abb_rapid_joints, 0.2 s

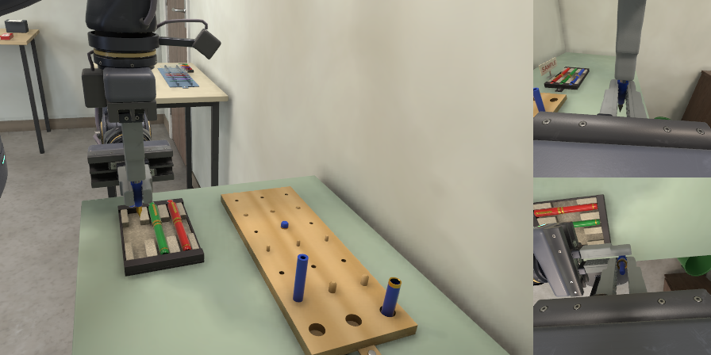R joints 1 18 9 121 -31 49 31, 370 -194 170, 0 0 -100, -1 -100 0, 13. L joints -15 73 5 106 106 65 -1, 370 -197 135, 0 -100 0, -100 0 -1, 10. Torso joints 543. Base. Camera 347 -657 374, 35 83 -43, 93 -36 6
T_ROB_R: MoveAbsJ [0.5,18.2,9.2,120.6,-30.7,48.9,30.8], vmax, fine, tool0;
T_ROB_R: g_MoveTo 13.4;
T_ROB_L: MoveAbsJ [-14.5,73.1,5.3,106.2,106.0,64.9,-1.1], vmax, fine, tool0;
T_ROB_L: g_MoveTo 10.1;
Set_torso [543.4];
Set_base [0.0,0.0,0.0];

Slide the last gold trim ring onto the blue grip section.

T_ROB_R: MoveAbsJ [0.7,18.8,8.8,120.9,-31.3,47.8,31.1], vmax, fine, tool0;
T_ROB_R: g_MoveTo 0.4;
T_ROB_L: g_MoveTo 0.1;
Set_base [-0.2,-0.2,0.0];
